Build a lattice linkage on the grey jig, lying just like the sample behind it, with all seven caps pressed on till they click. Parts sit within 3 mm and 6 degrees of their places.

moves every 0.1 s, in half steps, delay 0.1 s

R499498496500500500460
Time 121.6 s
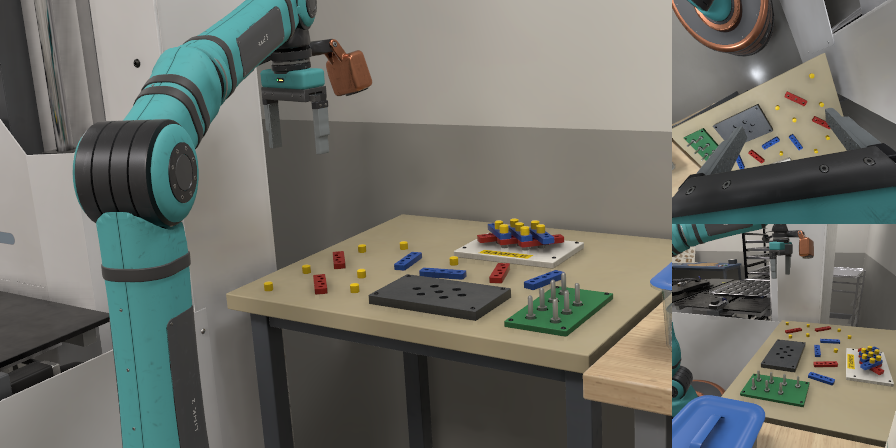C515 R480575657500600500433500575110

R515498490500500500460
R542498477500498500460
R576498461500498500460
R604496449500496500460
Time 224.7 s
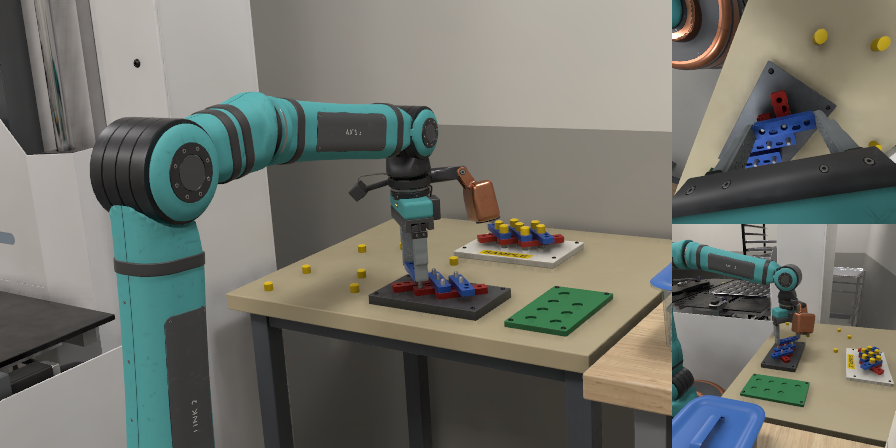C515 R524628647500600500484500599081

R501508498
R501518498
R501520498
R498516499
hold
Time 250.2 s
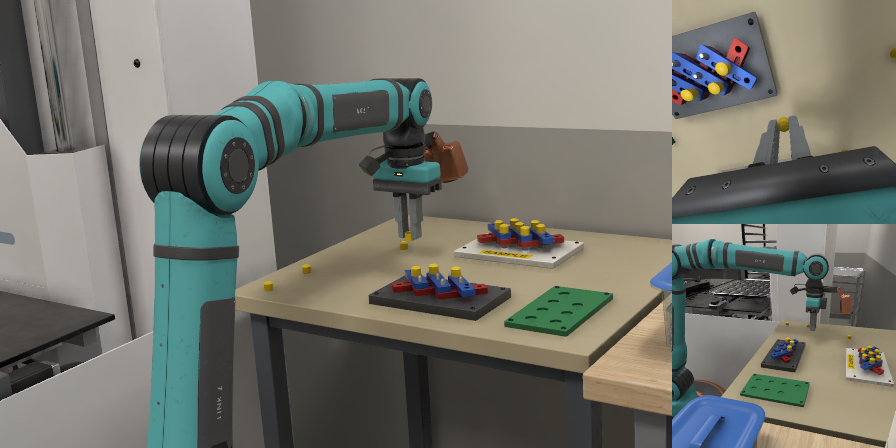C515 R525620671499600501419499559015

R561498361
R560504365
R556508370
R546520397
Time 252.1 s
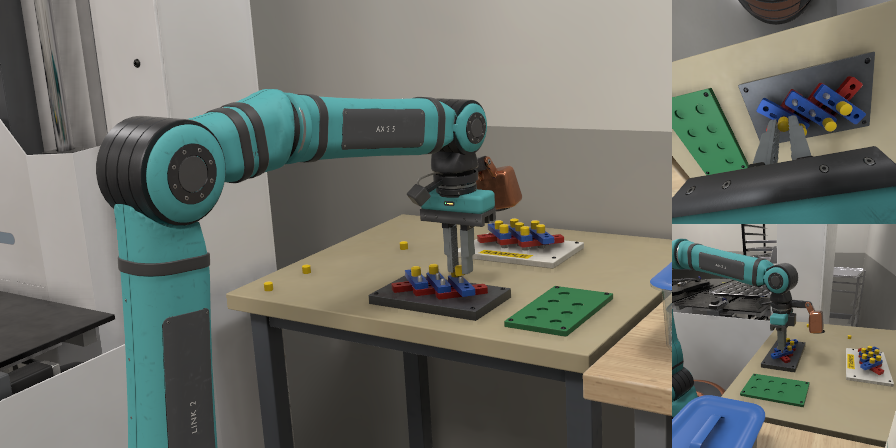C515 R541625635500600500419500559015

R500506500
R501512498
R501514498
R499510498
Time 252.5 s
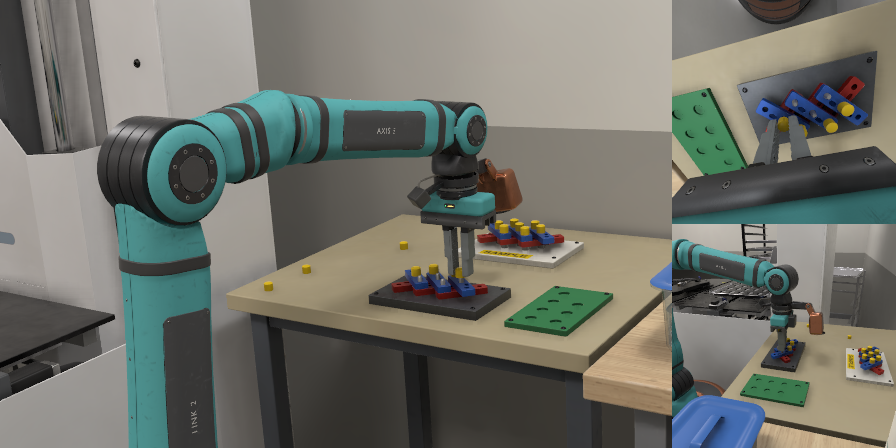C515 R541626635500600500419500559015

hold
hold
hold
R498498499500500500510
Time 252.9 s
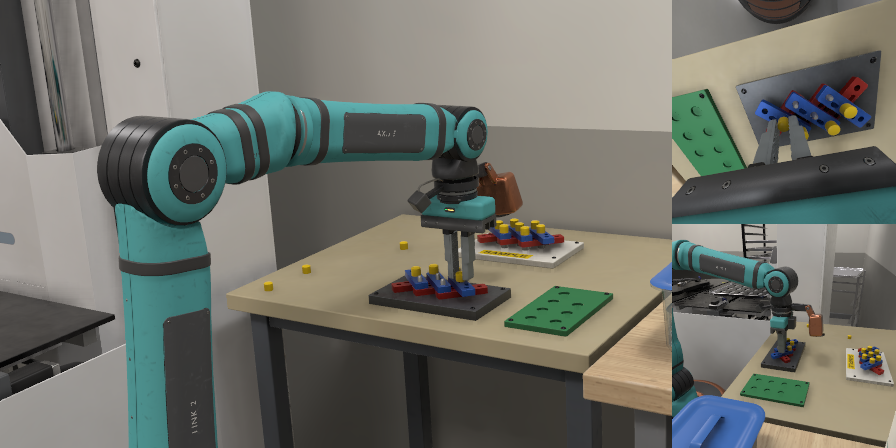C515 R541627635500600500419500559015

R498498499500500500509
hold
R501498498
R500496500
R496478513
R491460533
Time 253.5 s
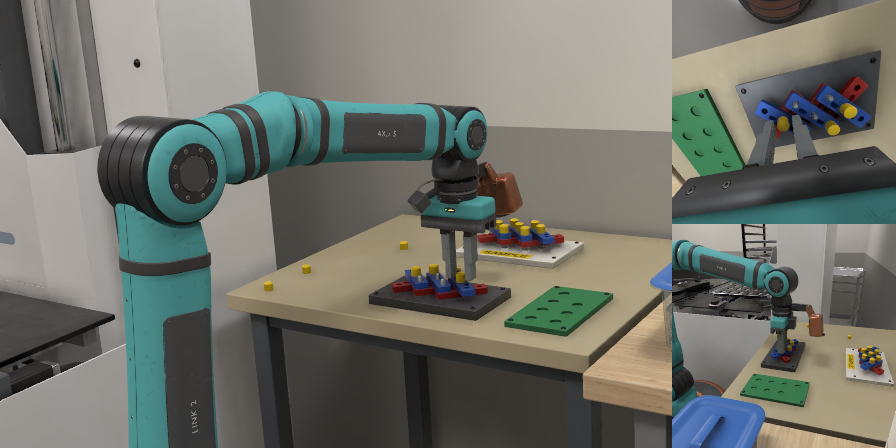C515 R541628635500600500419500559024

R481458572
R474468605500500500510
R470484633
R467494644
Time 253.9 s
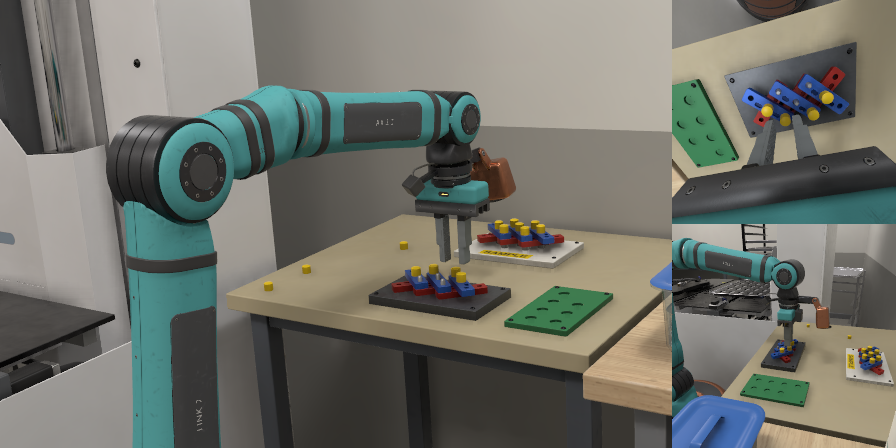C515 R539622644500600500419500559033

R466496646
R464498646
R466498646
R466498646
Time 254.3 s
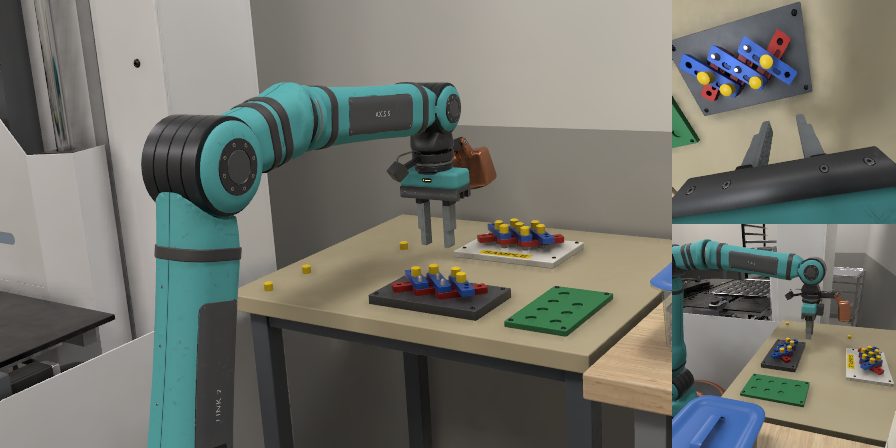C515 R534621667500600500419500559034

R467498644
R467498644
R467500644
R467504644
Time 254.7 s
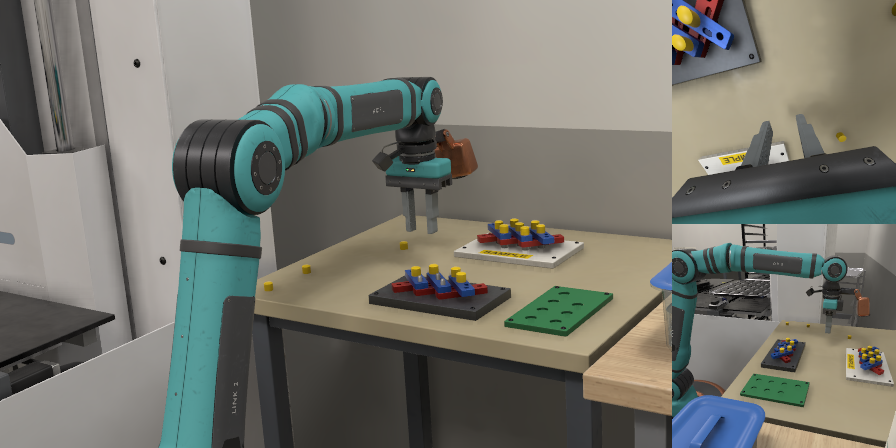C515 R529621691500600500419500559034

R467516638
R470532627
R479548594
R485556558
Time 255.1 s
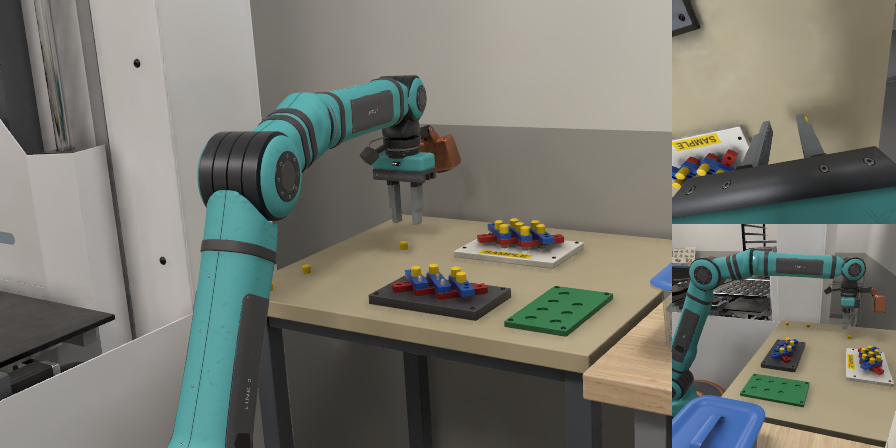C515 R524624713500600500419500559034

R494542527
hold
hold
hold
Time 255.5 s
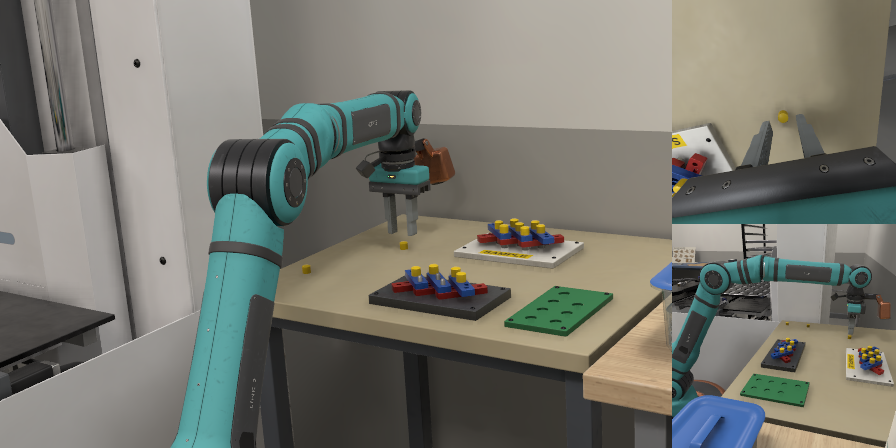C515 R522631721500600500419500559034

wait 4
R501496496
hold
hold
R502512494
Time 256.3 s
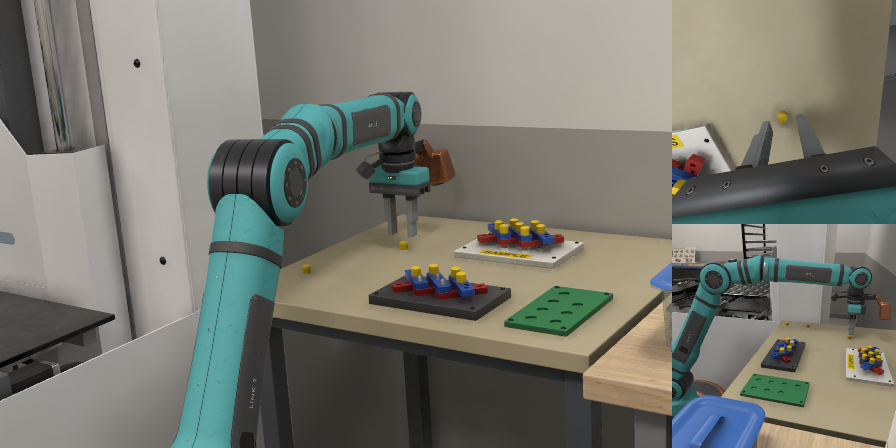C515 R522632721500600500419500559034

R502524494
R502532494
R500528494
R499518496
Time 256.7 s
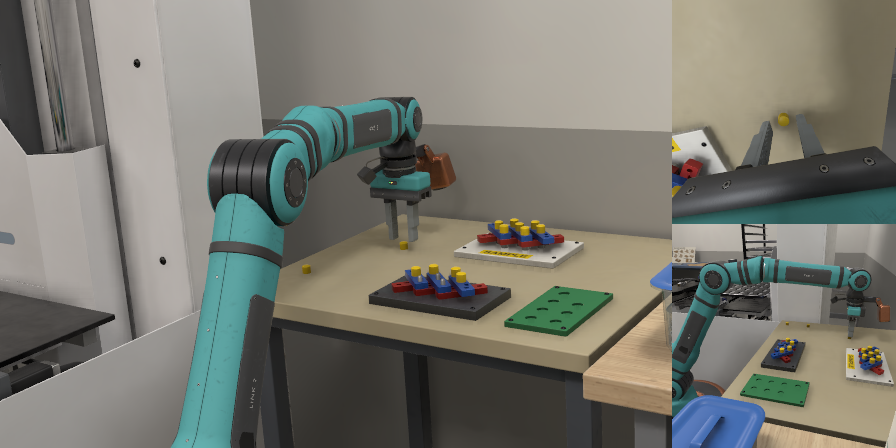C515 R523635721500600500419500559034

hold
hold
R501498498500500500466
hold
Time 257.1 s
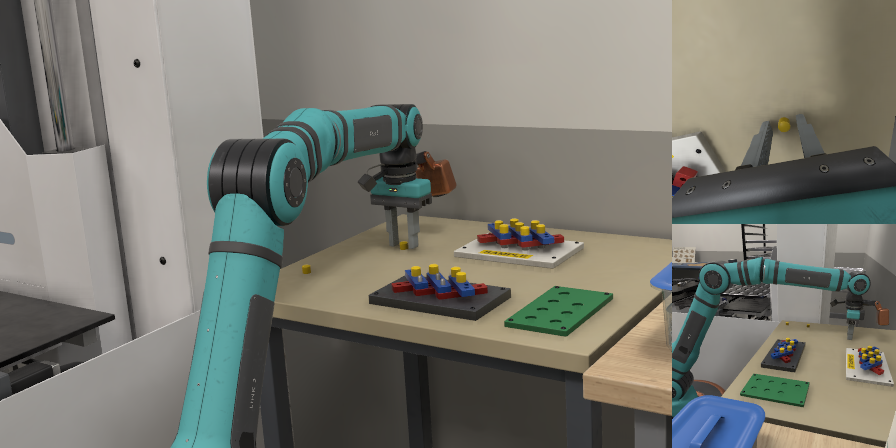C515 R523637721500600500419500559034

hold
hold
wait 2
R500466494
R501436488
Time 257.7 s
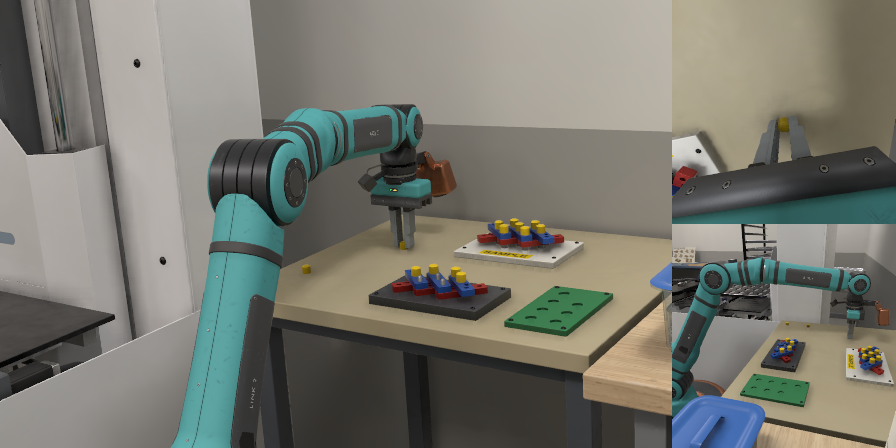C515 R523637721500600500419500559015

R504406464
R507400433
R512418399
R515444375
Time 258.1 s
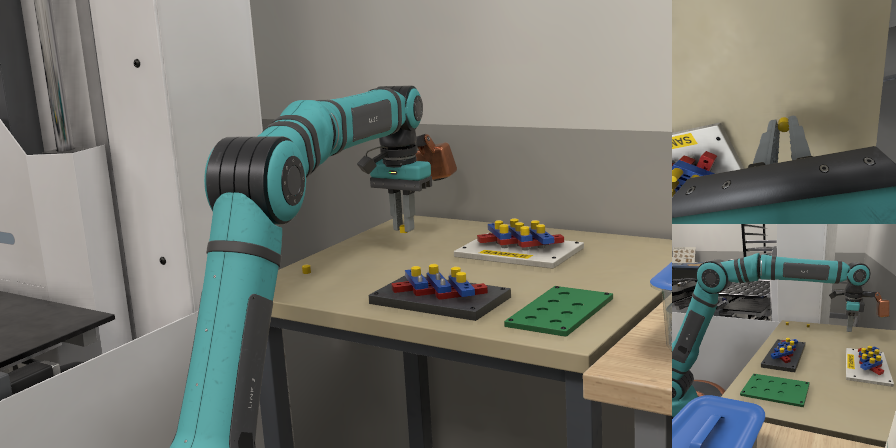C515 R523626717500600500419500559015

R517472361
R517488355
R517494353
R515496352
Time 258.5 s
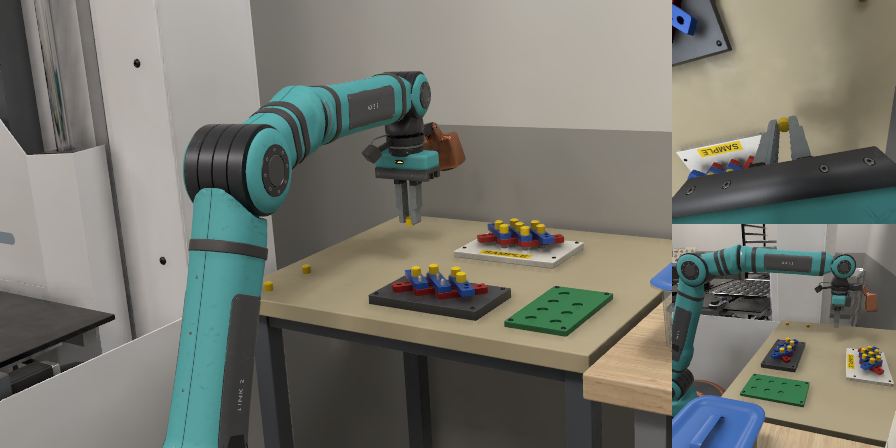C515 R526620697500600500419499559015

R517496353
R518498351
R518498351
R518498351
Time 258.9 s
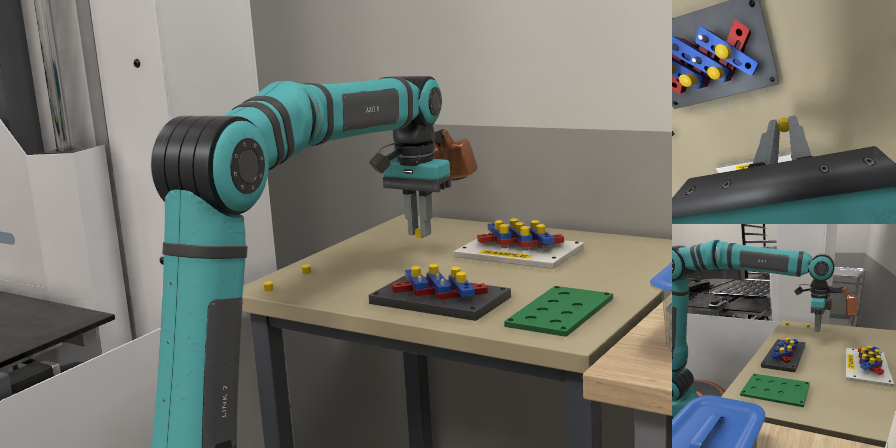C515 R529620674500600500419499559015

R517502355
R516508365
R513520391
R508528423
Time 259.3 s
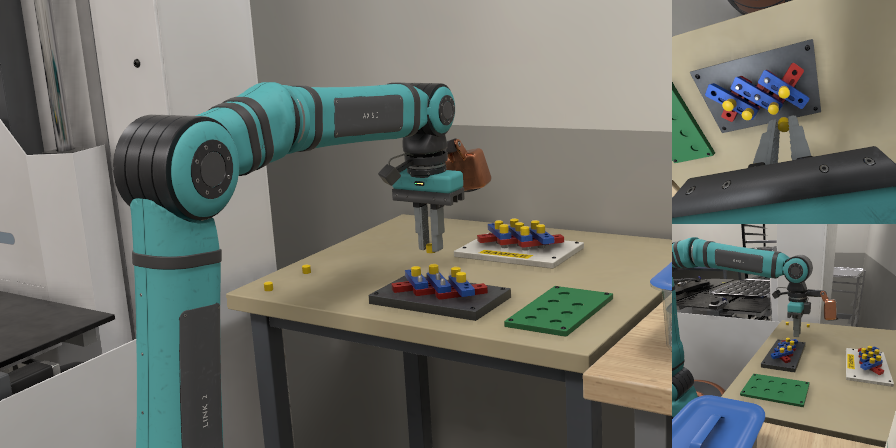C515 R531620651500600501419499559015

R504526457
hold
hold
hold
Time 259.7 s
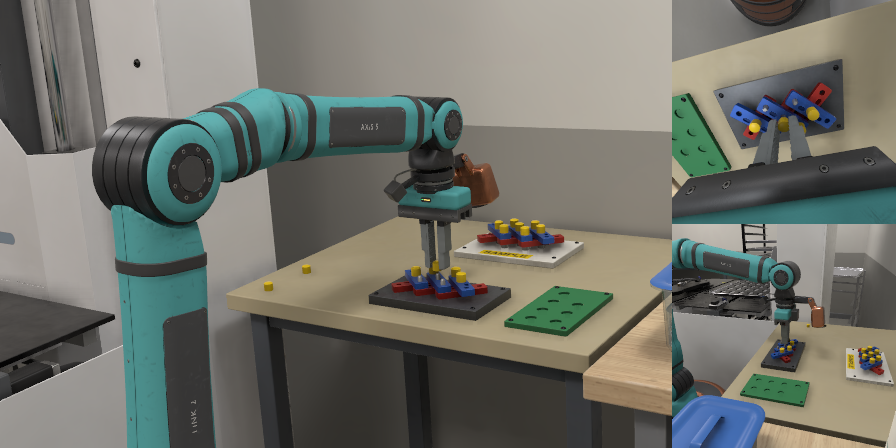C515 R533625641500600500419500559015

R499498498
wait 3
R498498499
hold
hold
R498502499
R498506499
R498512499
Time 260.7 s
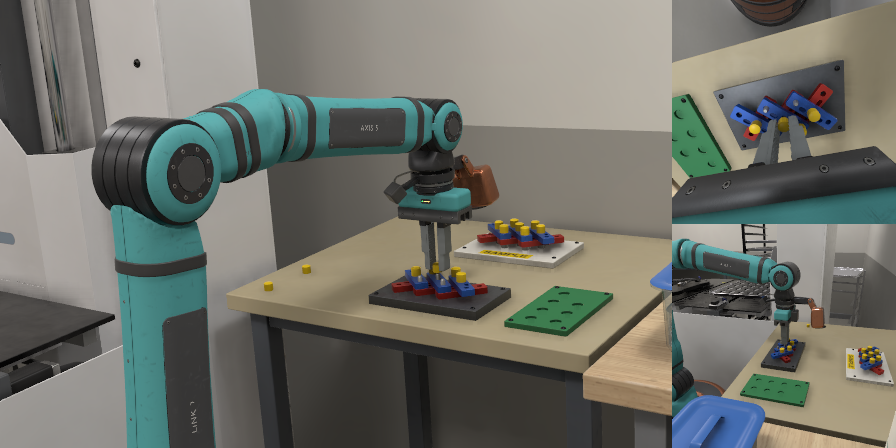C515 R533625641500600500419500559015

R499514498
R499512498
hold
hold
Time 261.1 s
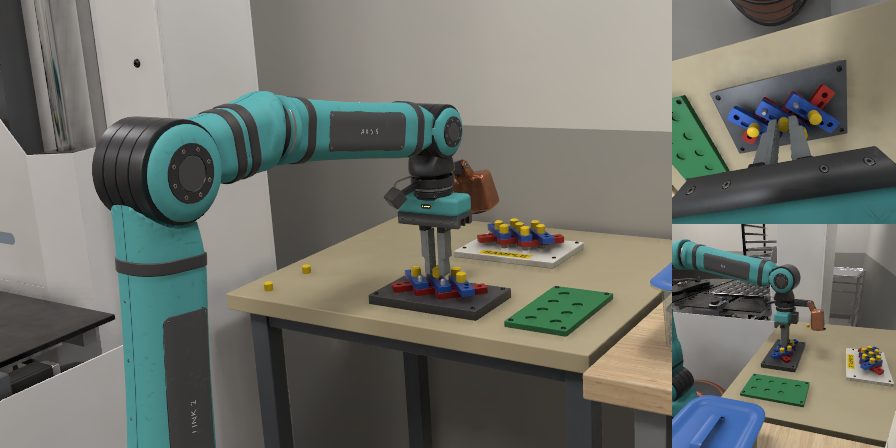C515 R532627641500600500419500559015

hold
hold
R498498499500500500510
R498498499500500500509
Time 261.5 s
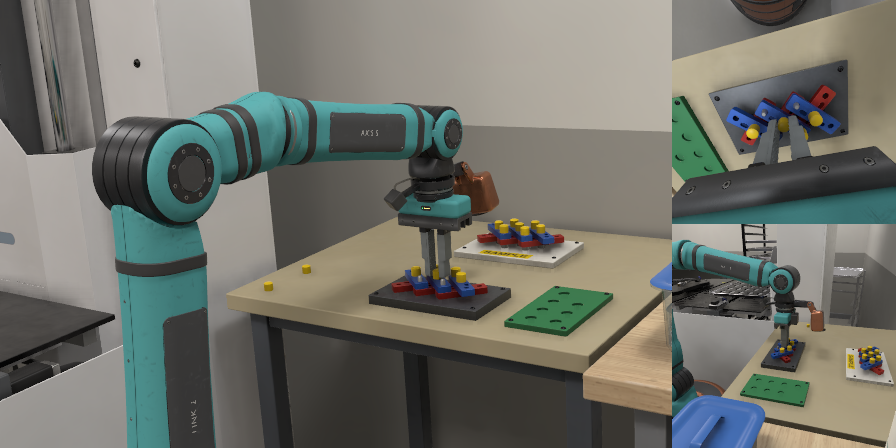C515 R532628641500600500419500559015

hold
hold
R493486504
R482466513500502500500
R458456536500504500500
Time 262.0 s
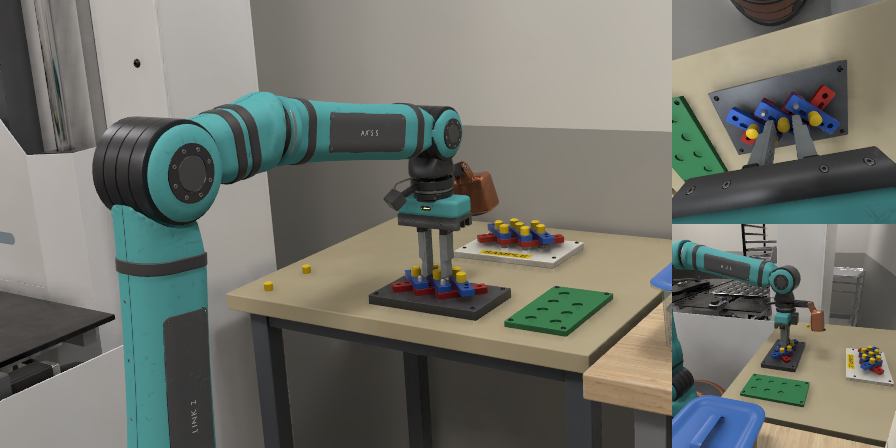C515 R532627641500600500419500559024

R430462563500508500500
R407478586500510500510
R393490598500512500500
R388496601500514500500
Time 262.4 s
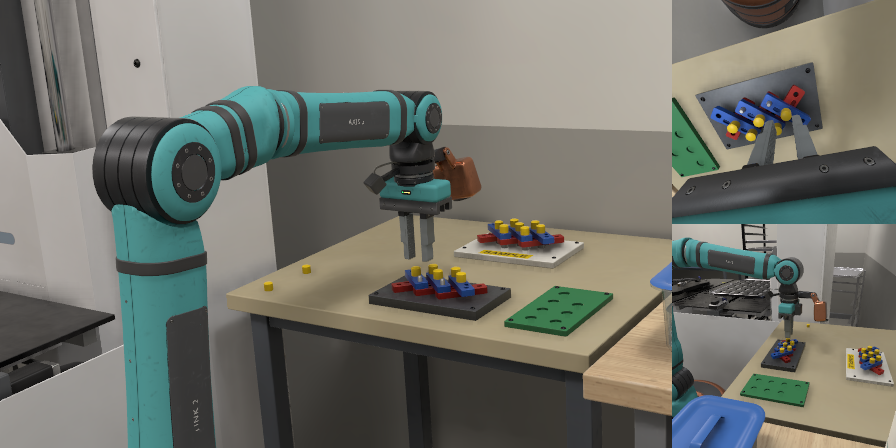C515 R524622650500600500421500562025

R386496600500516500500
R386496600502516501500
R385498602502518501500
R385498602502518501500
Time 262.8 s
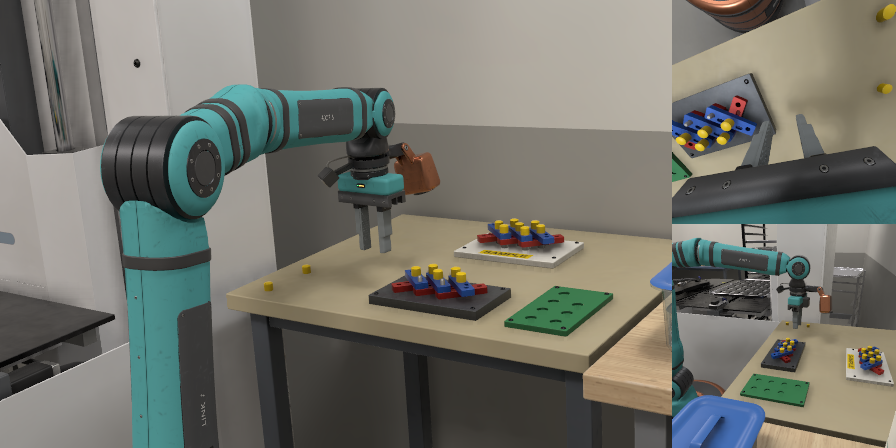C515 R506622666501600499426501568034

R385500602502516501500
R390508600501514502500
R394524594501514502500
R413540579499512502500
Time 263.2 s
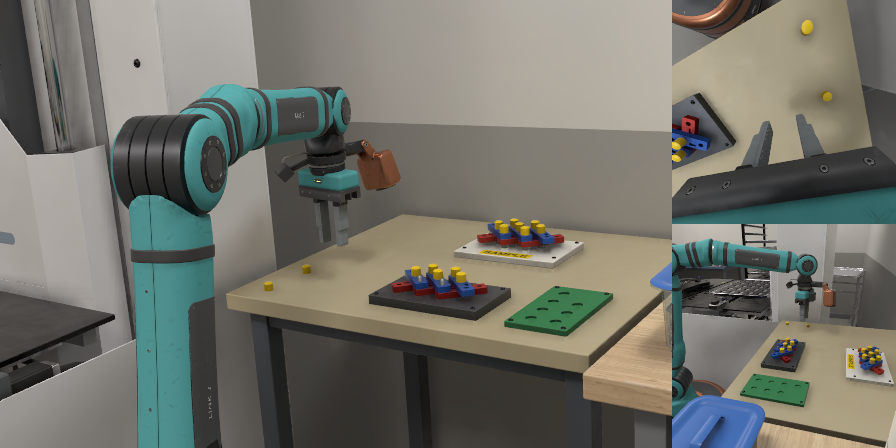C515 R488622682501600500433501574034

R436554555
R465550529502506501500
R484532512
R495514503502502501500
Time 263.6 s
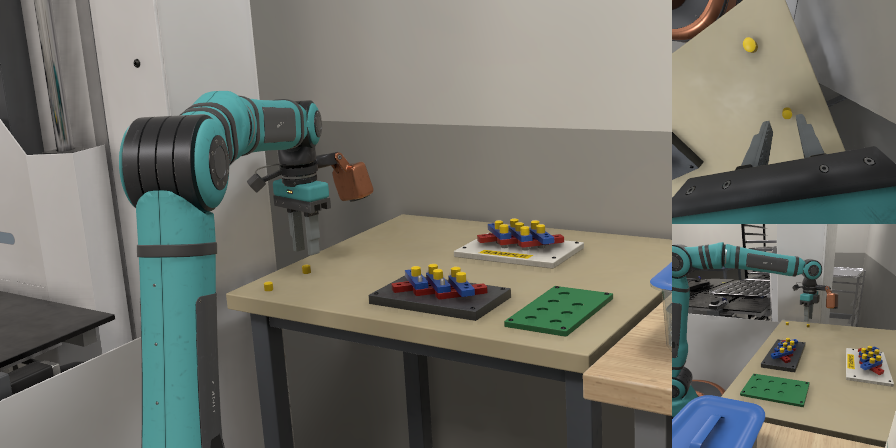C515 R476630693500600499437501578034

hold
hold
hold
R501512496
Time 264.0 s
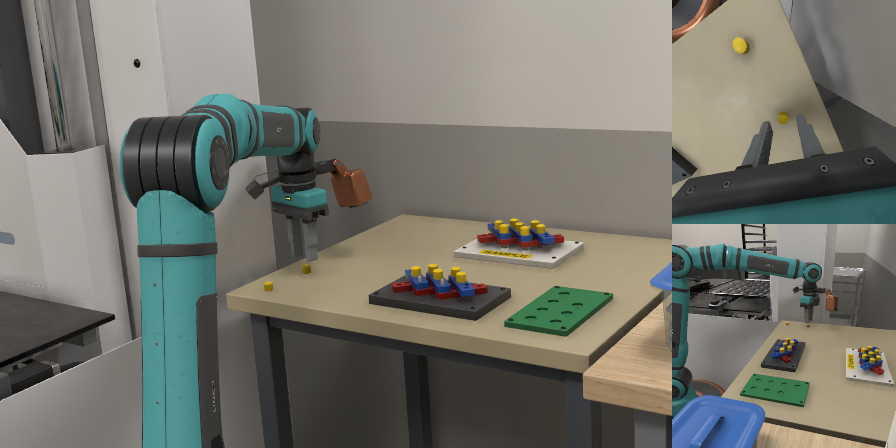C515 R476632694500600500438500578034

R501524496
R501532496
R501528498
R501518498
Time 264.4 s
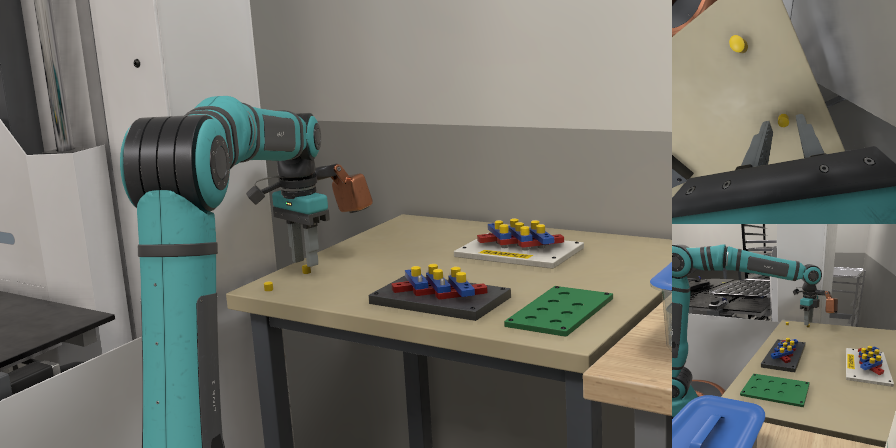C515 R476635694500600500438500578034

hold
hold
R499498496500500500466
hold
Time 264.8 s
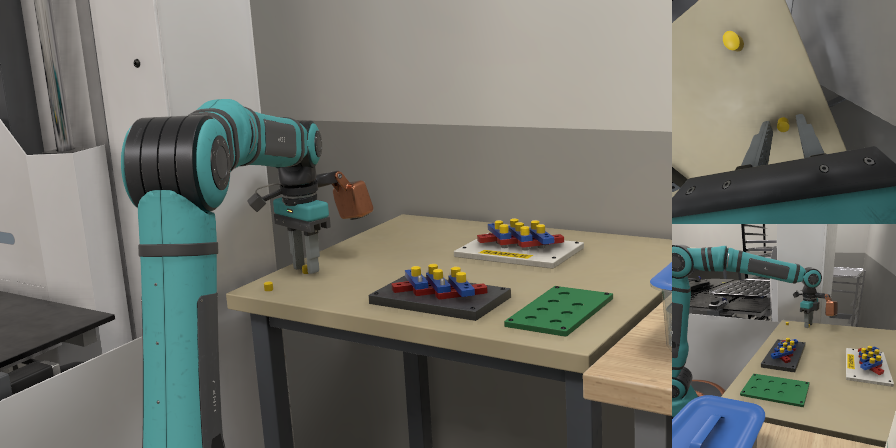C515 R476637694500600500438500578034

R499496498
hold
hold
hold
R502466494500498500500
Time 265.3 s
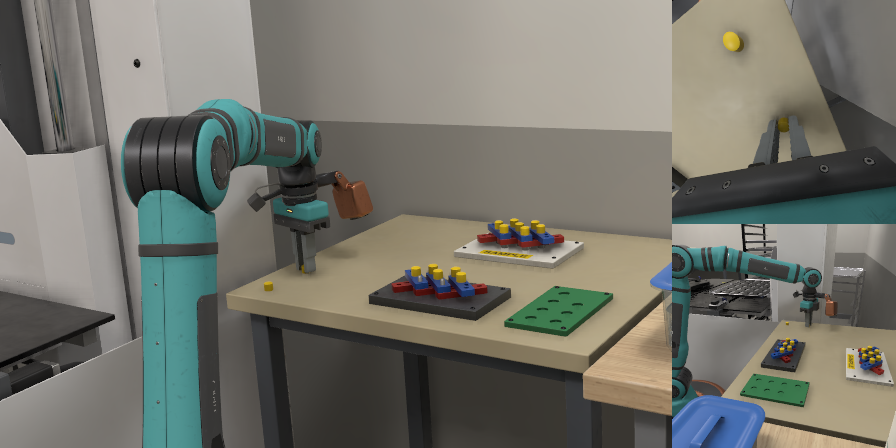C515 R476637694500600500438500578015

R507434490
R526404468500494500500
R547400445500492500500
R571422419500488500500
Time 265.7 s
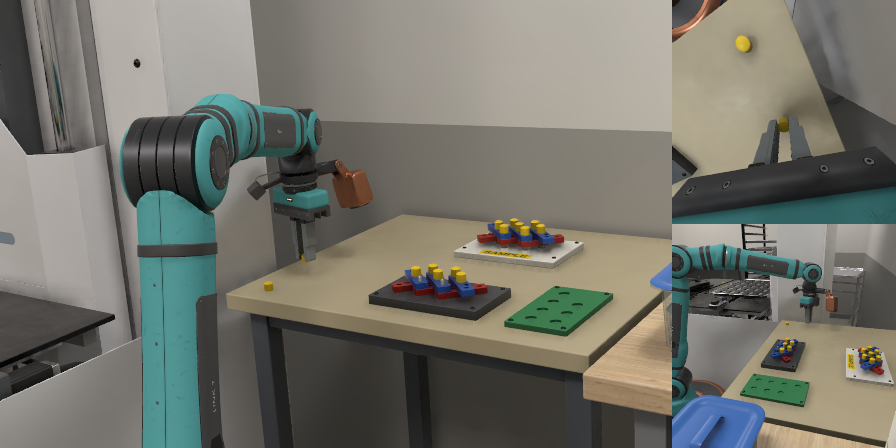C515 R477630693500600500437500577015

R587448400500486500500
R598476391500484500500
R602488386500484500500
R602496384501484498500
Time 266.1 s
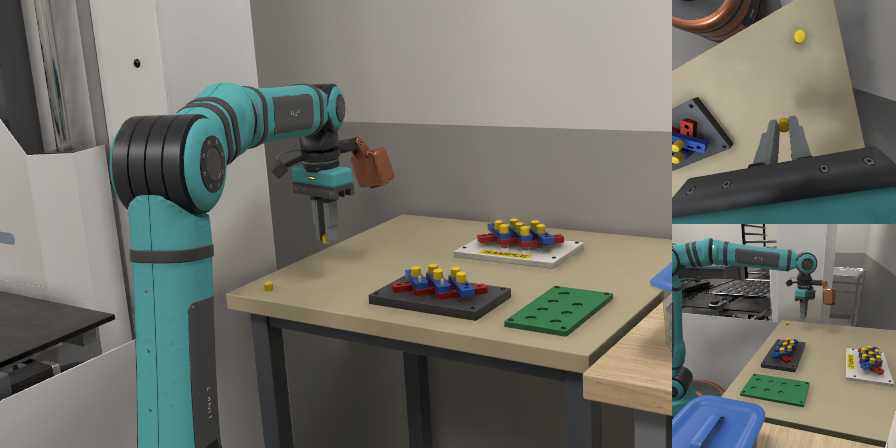C515 R489620679500600500431500573015

R602498384501482498500
R602498384501482498500
R604498384498484499500
R602502386498486499500
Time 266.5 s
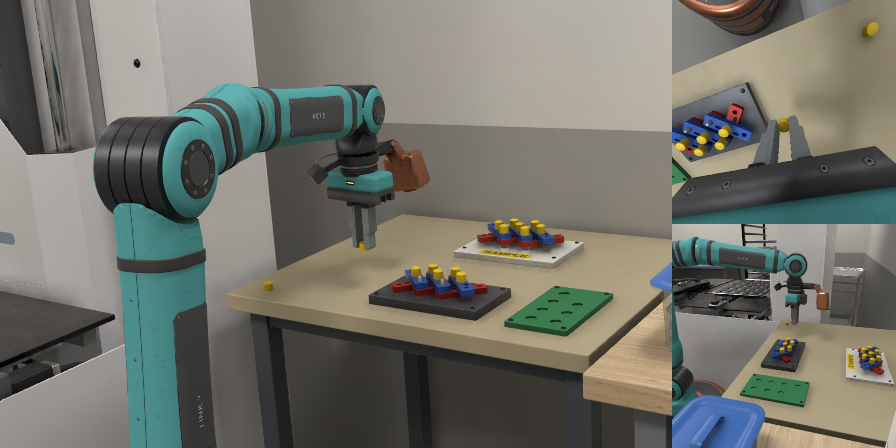C515 R506620661500600501425499566015

R596508390498488499500
R577520412
R556530437501494498500
R531528465
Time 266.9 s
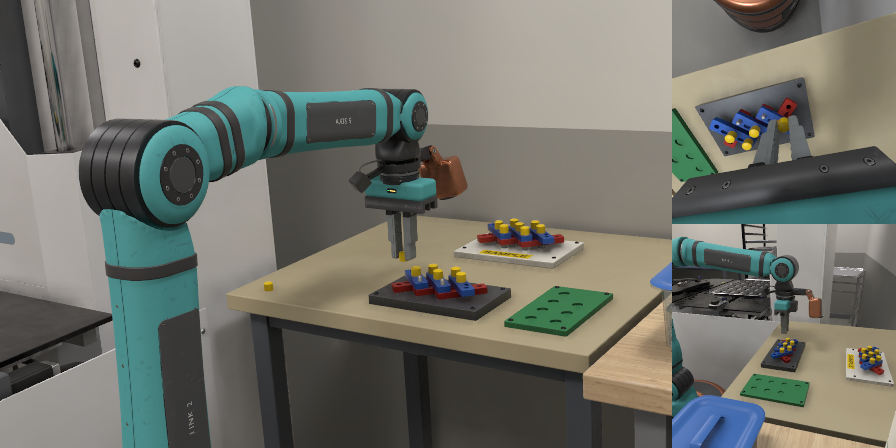C515 R521621644499600500420499560015

R513518483
hold
hold
hold
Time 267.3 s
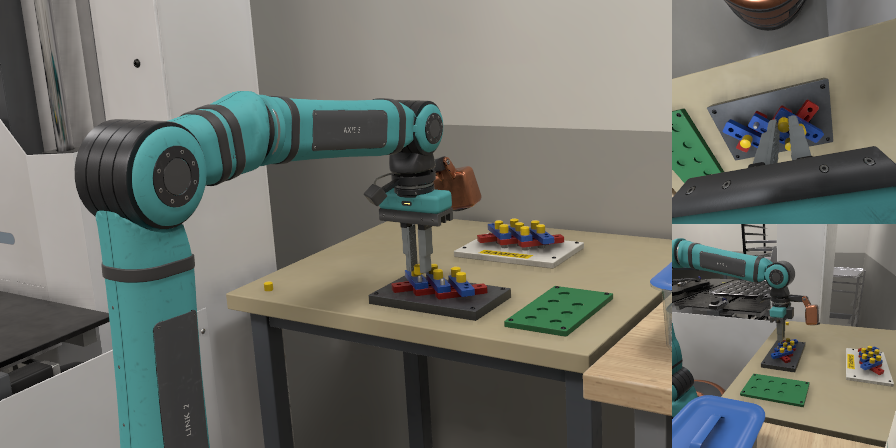C515 R525625640500600500419500559015

R501502498
R501506498
R501512498
R501514498
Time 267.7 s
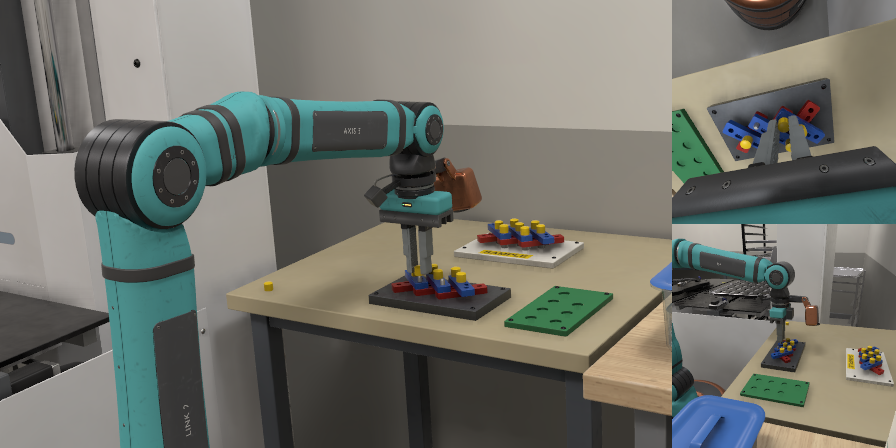C515 R525626640500600500419500559015

R498512499
hold
hold
hold
